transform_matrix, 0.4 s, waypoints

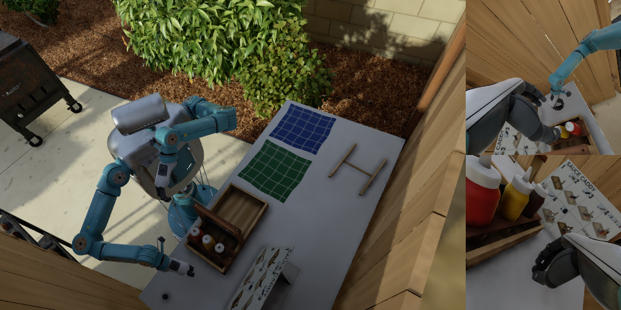R 490 -325 69, 0 1 -100, 93 37 0, 14, tips 15 31 124, 24 60 125, 6 60 125. L 358 -147 425, 1 0 -100, -40 92 0, 61, tips 15 -9 124, 21 -84 126, 4 -84 126. Base. Camera 977 -285 1330, -47 36 -81, 75 65 -15
right matrix: -0.371 0.929 -0.002 0.490 0.929 0.371 0.007 -0.325 0.007 0.000 -1.000 0.069; gripper: 0.014; thumb: 0.015 0.031 0.124; index: 0.024 0.060 0.125; middle: 0.006 0.060 0.125
left matrix: -0.917 -0.399 0.012 0.358 -0.399 0.917 0.000 -0.147 -0.011 -0.005 -1.000 0.425; gripper: 0.061; thumb: 0.015 -0.009 0.124; index: 0.021 -0.084 0.126; middle: 0.004 -0.084 0.126
base: 0.000 0.000 0.000

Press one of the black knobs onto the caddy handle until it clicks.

right matrix: -0.372 0.928 -0.007 0.589 0.928 0.372 0.005 -0.233 0.007 -0.005 -1.000 0.142; gripper: 0.000; thumb: 0.016 0.046 0.120; index: 0.023 0.053 0.123; middle: 0.006 0.054 0.122
